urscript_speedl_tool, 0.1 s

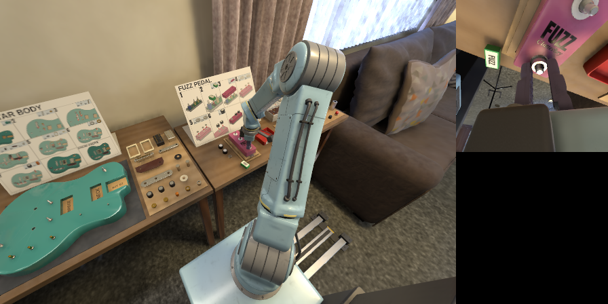R 95 579 578, 0 100 -1, 27 1 96, 18. Camera 1447, 0 73 68, 100 0 0

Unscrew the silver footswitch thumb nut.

speedl(in_tool([-0.020, -0.001, -0.001, -0.06, 0.01, -2.11]), a=5)
rq_move(254)
